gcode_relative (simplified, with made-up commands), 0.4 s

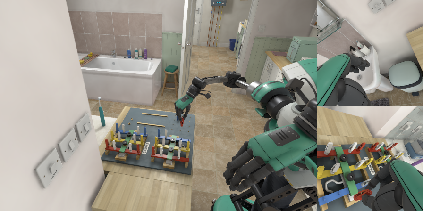R 489 -275 182, 2 1 -100, 91 41 2, 0, tips 15 35 124, 16 56 126, 7 45 63, -10 42 56, -22 42 51. L 472 346 483, 0 0 -100, -100 0 0, 96, tips 15 12 123, 21 -106 124, 4 -106 125, -13 -107 122, -28 -104 102. Base. Camera 707 603 831, -8 -84 -53, -100 9 1

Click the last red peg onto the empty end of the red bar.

T1 G91 G1 X1.6 Y95.6 Z-2.1 A-0.2 B-0.6 C24.7 S0.0
